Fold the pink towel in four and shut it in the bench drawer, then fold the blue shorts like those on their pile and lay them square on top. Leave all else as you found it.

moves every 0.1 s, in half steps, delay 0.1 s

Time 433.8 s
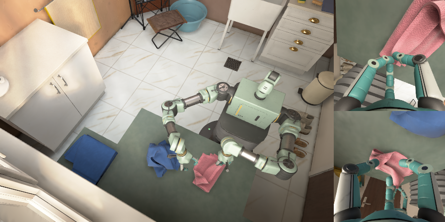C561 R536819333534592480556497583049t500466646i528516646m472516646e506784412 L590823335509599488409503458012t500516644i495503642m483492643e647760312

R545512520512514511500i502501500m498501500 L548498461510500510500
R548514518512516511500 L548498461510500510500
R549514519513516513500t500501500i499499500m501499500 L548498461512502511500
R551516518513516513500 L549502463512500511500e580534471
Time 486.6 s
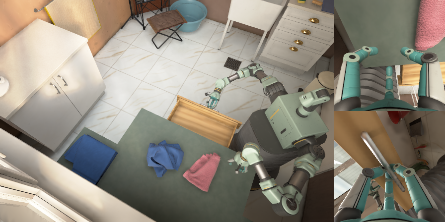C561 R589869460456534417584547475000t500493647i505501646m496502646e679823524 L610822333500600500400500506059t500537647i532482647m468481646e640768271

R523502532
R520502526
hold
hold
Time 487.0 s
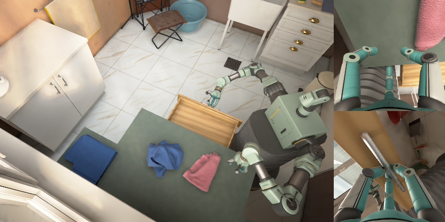C561 R591869464456534417584547474000t500493647i505501646m496502646e681822525 L610822333500600500400500506059t500537647i532482647m468481646e640768271

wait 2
R516502516
R520502524
R523502532
R523502532
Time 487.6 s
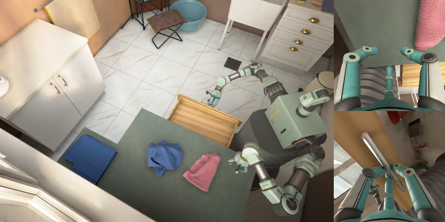C561 R592869466456534417584547475000t500493647i505501646m496502646e683822525 L610822333500600500400500506059t500537647i532482647m468481646e640768271

R522502526
hold
hold
hold
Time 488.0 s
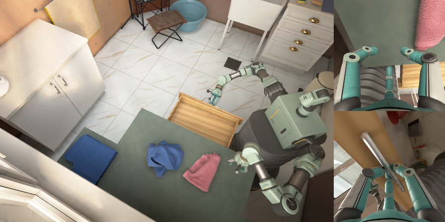C561 R593869469456534417584547474000t500493647i505501646m496502646e684821525 L610822333500600500400500506059t500537647i532482647m468481646e640768271

hold
R506500502
R502500498t500530478m532483469
R502500496t500518487i478489481m520489482
R502500498t500490498i505504496m494504497
Rt500474500i524516500m475516501
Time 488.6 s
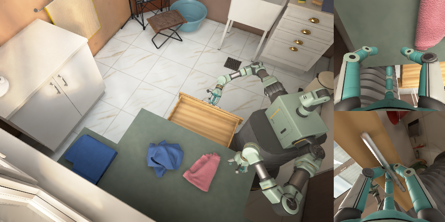C561 R593869469456534417584547474000t500493647i505501646m495502646e684821525 L610821334500600500400500506059t500537647i532482647m468481646e640768271

Rt500476500i527517501m473517502
Rt500477501
Rt500490500
hold
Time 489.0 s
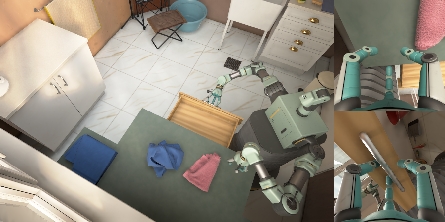C561 R593869469456534417584547474054t500465647i530517646m470517646e684821525 L610822334500600500400500506059t500537647i532482647m468481646e640768271

hold
hold
R502496500
R506494508
R512490516t500499500m499500500
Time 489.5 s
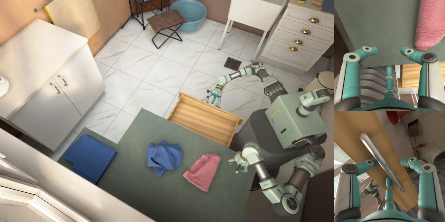C561 R593869469456534417584547474059t500462647i533519646m468519646e684821525 L610822334500600500400500506059t500537647i532482647m468481646e640768271

R516486524
R519482530i501501500m499501500
R519480532
R519478530
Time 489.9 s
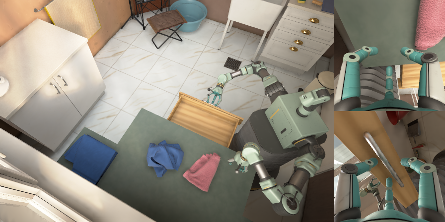C561 R595868473456534417584547474061t500462647i533519646m467519646e686819526 L610822334500600500400500506059t500537647i532482647m468481646e640768271

R516474526504500498500
R514470520508500496500
R510462516514500492500
R508458512520500490500e498438522
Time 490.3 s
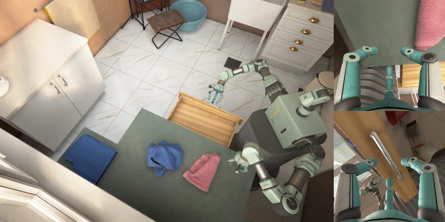C561 R598863477456538419585546476061t500462647i534519646m467519646e689813528 L610822334500600500400500506059t500537647i532482647m468481646e640768271

R504454512524500486500e498440520
R502450512524500486500e498448516
R500446512526500486500e496456512
R498442510526500486500e494462510
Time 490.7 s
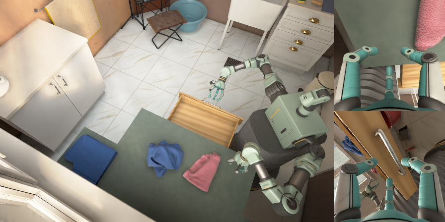C561 R598857479459550424588543481061t500462647i534519646m467519646e689806531 L610822334500600500400500506059t500537647i532482647m468481646e640768271

R496440508528500487500e492464510
R496440506528500485500e484472508
R496442506528500485500e480474508
R494442504526500484500e472482505
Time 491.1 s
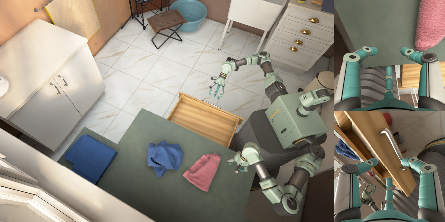C561 R597849481464564433591538487061t500462647i534520646m467520646e688800532 L610822334500600500400500506059t500537647i532482647m468481646e640769271

R494444502524500486500e468482505
R492444496524500488500e460488503
R490444490522500488500e454488503
R488446488522500488500e448484503
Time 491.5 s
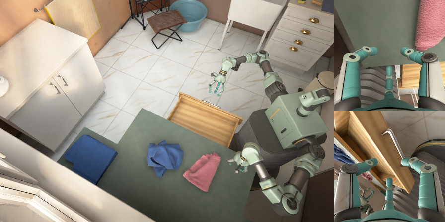C561 R596840482469577444594532492061t500462647i534520646m467520646e682797533 L610821334500600500400500506059t500537647i532482647m468481646e640768271

R486448484522500488500e438484501
R484450480520500488500e436478501
R484452478520500490500e434474499
R484454478518500490500e436466499
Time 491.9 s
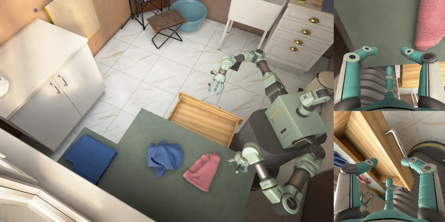C561 R594833480474584452596527495061t500462647i534520646m467520646e675795533 L610821334500600500400500506059t500537647i532482647m468481646e640768271

R486456478518500492500e438462497
R486460478516500492500e440458495
R488464478514500492500
R488468480512500494500
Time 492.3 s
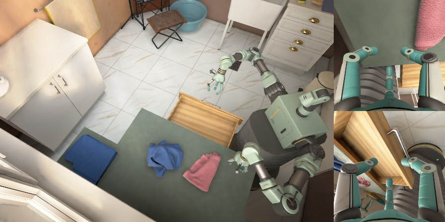C561 R591827476478589460597523498061t500462647i534520646m467520646e666790533 L610822334500600500400500506059t500537647i532482647m468481646e640769271

R492478486
R498486492504500498500
hold
hold
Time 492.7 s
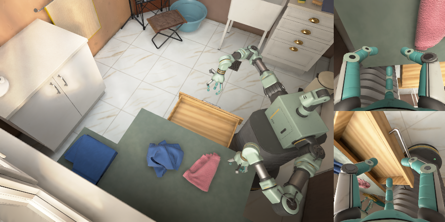C561 R590824474480591464598521499061t500462647i534520646m467520646e660785532 L610822334500600500400500506059t500537647i532482647m468481646e640768271

hold
L498496492500506500500
L492496486500514500500t500499500i499501500m501501500
L486494480500520500500i499500500m500501500
L482494478500524500500m501500500
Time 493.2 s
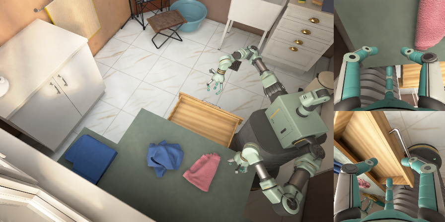C561 R590824475480591464598521499061t500462647i534520646m467520646e660785532 L609821333500600500400500510058t500537647i532482647m468482646e641768270

R502498498 L480494476500528500500
L476494474500530500500m501500500
L475494472500534500500t500499500
L471494469500536500500i499501500
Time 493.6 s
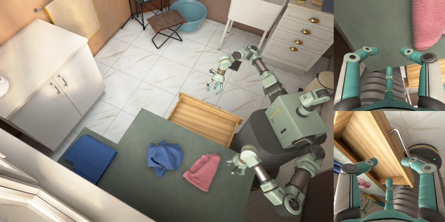C561 R590824474480591464598521499061t500462647i534520646m467520646e660785532 L606821329500600500403500523057t500537647i532482647m469482646e642767269

L469494469500538502500t500496499i495503499m505503499
L467494469500538502500t500499500i500501500m500501500
L463494469500540502500t500496499i495503499m505503499
L461496467500540500500t500501500i500500501m500500501
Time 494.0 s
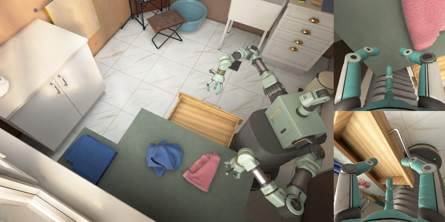C561 R590824474480591464598521499061t500462647i534520646m467520646e660785532 L601820325500600500409500542052t500534646i529483646m471483646e643765269

L459496467500542500500t500500501
L459498467500544500500i500499500
L457498469500544500500i500499500
L455498469500544500500t500499500i500500499
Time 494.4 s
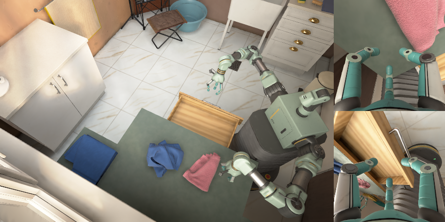C561 R590824474480591464598521499061t500462647i534520646m467520646e660785532 L593820319500600500423500564051t500534647i528483647m471483647e643763270

L453498469500544500500i501500500
L453498467500544502500t500498499i499501500m502501499
L453500469500544502500t500499500m501501500
L451500471500542502500i501500500
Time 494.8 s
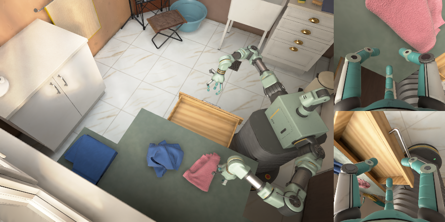C561 R590824474480591464598521499061t500462647i534520646m467520646e660785532 L586820315501600500439500579051t500533647i529483646m471483647e642762271

L448502473500542500500t500496499i496502499m505503499
L448504475500540500500t500499500i499500500m501501500
L448506477500540500500
L448506479500538502500m500499500
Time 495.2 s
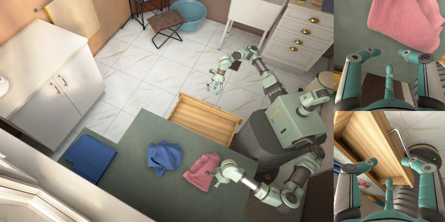C561 R590824474480591464598521499061t500462647i534520646m467520646e660785532 L577821310501600500461500592045t500531646i526484646m474485646e637761275

L450506481498536502500m499499500
L452508483498534502500t500499500m501500500
L456508485500532500500i500501500m499500500
L458508485500530500500
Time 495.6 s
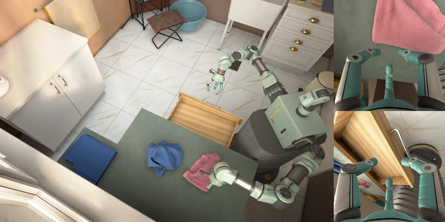C561 R590824474480591464598521499061t500462647i534520646m467520646e660785532 L568822308500600500480500598046t500531647i527484646m474485646e633762280

L462506485500526500500
L466504487500522502500
L478502492500514502500
hold
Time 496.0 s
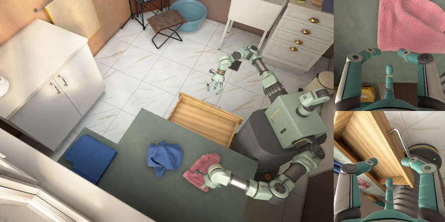C561 R590824474480591464598521499061t500462647i534520646m467520646e660785532 L562823306500600500495500600046t500530647i527485646m473485647e629763285

Lm501500500
L502498498500502500500
hold
hold
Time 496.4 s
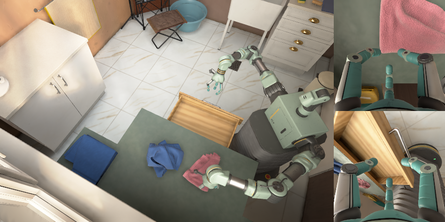C561 R590824474480591464598521499061t500462647i534520646m467520646e660785532 L561824305500600500497500600045t500530647i527485646m474485647e629763285

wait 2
R502496500
R504496504498504498500
R504496508498508496500
R506496512496514494500
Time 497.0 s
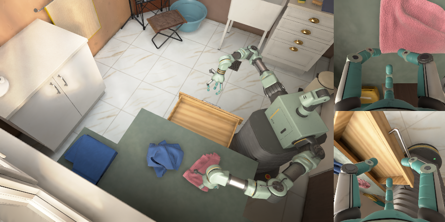C561 R590824475480591464598520498061t500462647i534520646m467520646e660785532 L561824305500600500497500600045t500530647i527485646m474485646e629763285

R506496514494516494500
R508498518492520492500
R510498520490524490500e512526500
R510500520488528488500e512530500
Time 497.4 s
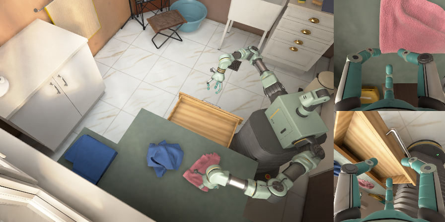C561 R591824477481591463598516488061t500462647i534520646m467520646e662787533 L561824305500600500497500600045t500530647i527485646m474485646e629763285

R512500520484530486500e512538498
R512504518482532482500e506538496
R512504516478534480500e506546494
R512508510476534478500e504552492
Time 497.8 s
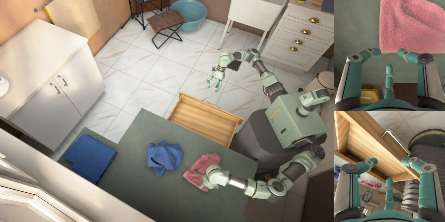C561 R592824481482589458595506471061t500462647i534520646m467520646e664793532 L561824305500600500497500600045t500530647i527485646m474485646e629763285

R512512502474534476500e502556490
R512518492473532471500e496562486
R512524478471528467500e484568480
R513528460469524465500e476572474
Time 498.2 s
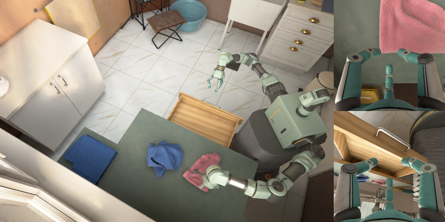C561 R594827481485584449588487454061t500462647i534520646m467520646e665802531 L561824305500600500497500600045t500530647i527485646m474485646e629763285

R511534442467518463500e471578467
R509534426465512461500e461578461
R508532412465504459500e451578455
R506524400467500457500e439574447
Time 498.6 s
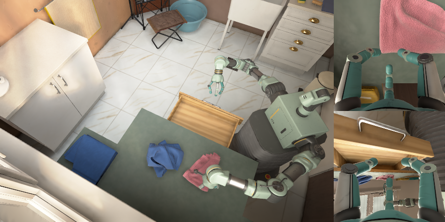C561 R595833470498574433576457451061t500462647i534520646m467520646e660817525 L561824305500600500497500600045t500530647i527485646m474485646e629763285

R502516388469494459500e427568441
R494510380473490461500e417564432
R486506372479488466500e407556424
R474504366487486472500e398548416
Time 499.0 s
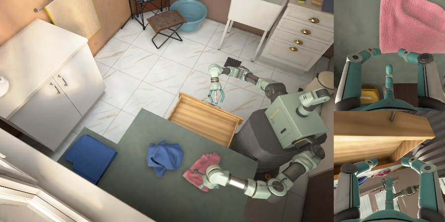C561 R595836451516561422565434463061t500462647i534520646m467520646e648828515 L561824305500600500497500600045t500530647i527485646m474485646e629763285

R465502359494486480500
R457500355500484488500
R457494351504484492500
R459488347510482496500e384490394
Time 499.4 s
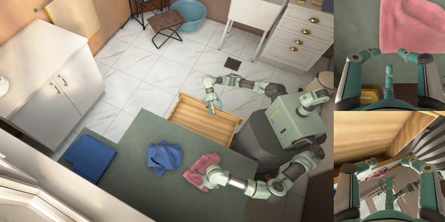C561 R590836432528557422561427469061t500462647i534520646m467520646e635832504 L561824305500600500497500600045t500530647i527485646m474485646e629763285

R465480345514482500500e386474392
R471474347520482506500e390458392
R479470354522484510500e396448392
R485468360526484512500e402436394
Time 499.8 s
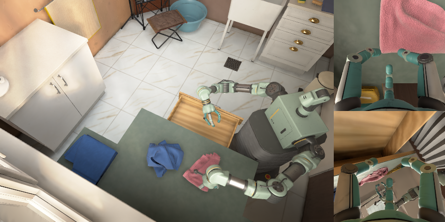C561 R584834407536563431564430470061t500462647i534520646m467520646e616830487 L561824305500600500497500600045t500530647i527485646m474485646e629762285

R488466370528486517500e410426394
R492464378530486519500e418416396
R492464390532488523500e430408401
R494464400532490525500e440404405
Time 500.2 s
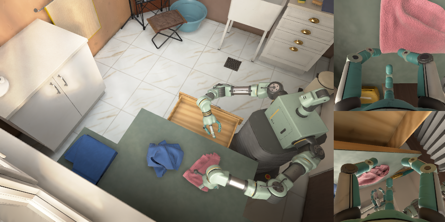C561 R582829384535577446574442465061t500462647i534520646m467520646e599815466 L561824305500600500497500600045t500530647i527485646m474485646e629762285

R494466412532494527500e450402411
R493468422531496529500e460404415
R493468432529496531500e467404419
R491468442527498531500e477410430
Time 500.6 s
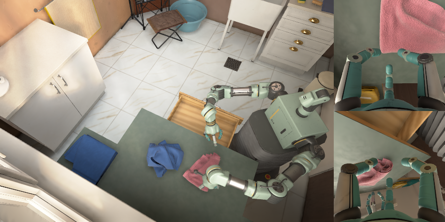C561 R580824371524590462582461459061t500462647i534520646m467520646e591799453 L561824305500600500497500600045t500530647i527485646m474485646e629762285

R491470452525500530500e483412434
R489472460523502528500e489418440
R489474468521502528500e493426444
R488476474520502526500e497436452
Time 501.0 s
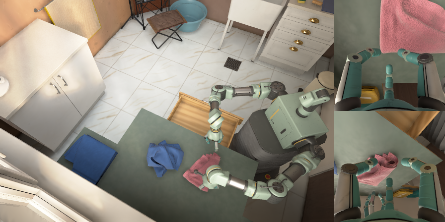C561 R578821365511596474587478455061t500462647i534520646m467520646e589789445 L561824305500600500497500600045t500530647i527485646m474485646e629762285

R488476480518502522500e501444456
R490478484514502520500e503450468
R492482488512502516500
R494486492508502514500
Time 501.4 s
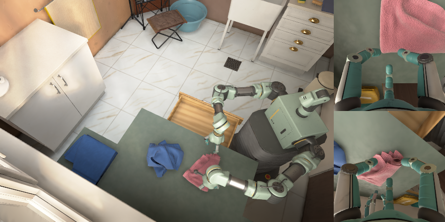C561 R575817361497599484588495453061t500462647i534520646m467520646e589777437 L561824305500600500497500600045t500530647i527485646m474485646e629763285

R496488496
R498492500
R500494502502500502500
hold
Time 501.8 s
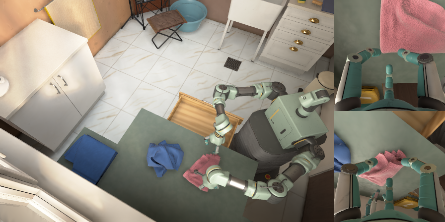C561 R574816360493599486588499452061t500462647i534520646m467520646e589775436 L561824305500600500497500600045t500530647i527485646m474485646e629763285

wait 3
R502498502
hold
R502500504
hold
hold
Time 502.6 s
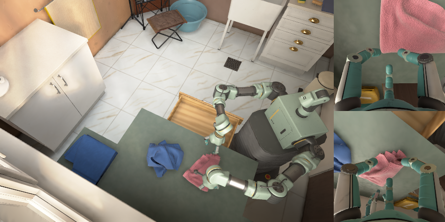C561 R574816361493599487588500452061t500462647i534520646m467520646e589774436 L561824305500600500497500600045t500530647i527485646m474485646e629763285

hold
hold
R496498496498500496500 L502500502
R492498488496498492500 L500506502
R488500478494498486500 L496510502
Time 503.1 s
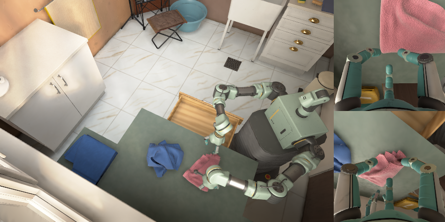C561 R574816361493599487588500452061t500462647i534520646m467520646e589775436 L561824305500600500497500600045t500530647i527485646m474485646e629763285

R486502474492498484500 L494514504
R487506470490498480500 L494516504
R487508470490498478500 L496518504
R487512470488496476500 L496520502
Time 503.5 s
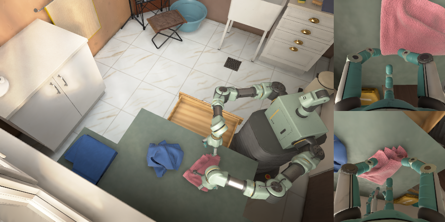C561 R571817356504598483588489454061t500462647i534520646m467520646e590777430 L560827305500600500497500600045t500530647i527485646m474485646e628765286

R489516470488496476500t500501500m501499500 L496522502
R491520470488496476500i499499500 L496522502
R493522472488496474500 L496522502
R494524476488496474500 L498522502
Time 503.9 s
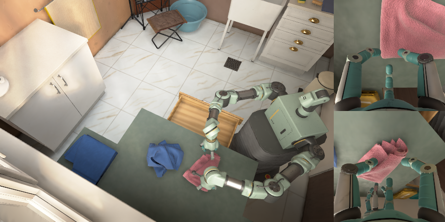C561 R570820351516596478587476456060t500462647i534519646m467519646e590779426 L559830305500600500497500600045t500530647i527485646m474485646e627767287

R498526480488496474500 L500524502
R502528484490498480500 L502524502
R506530488492498484500 L502522502
R510534490 L504522502
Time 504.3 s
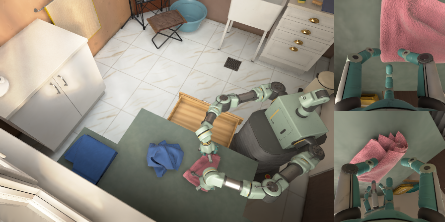C561 R569824346531591472582460460059t500462647i533519646m468519646e592783419 L558835305500600500497500600045t500530647i527485646m474485646e626770287

R512536492 L504522502
R514540492 L504520502
R516540492 L502518502
R516538494 L502514504
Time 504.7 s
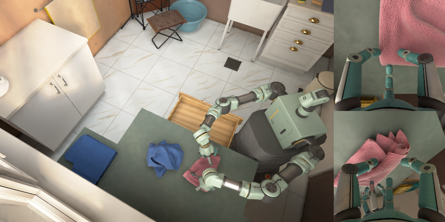C561 R571830345534590471581457461059t500462647i533519646m468519646e592787418 L558838305500600500497500600045t500530647i527485646m474485646e626771287

R516532496 L502512504
R512522498 L504508504
Lm499500500
hold
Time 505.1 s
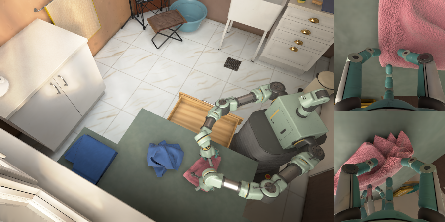C561 R573836344534590471581457461059t500462647i533519646m468519646e593791418 L558841305500600500497500600045t500530647i527485646m474485646e626773287

hold
Lt500501500m499500501
hold
R502498502504502502500
R504500500510502508500
R506502500518502514500
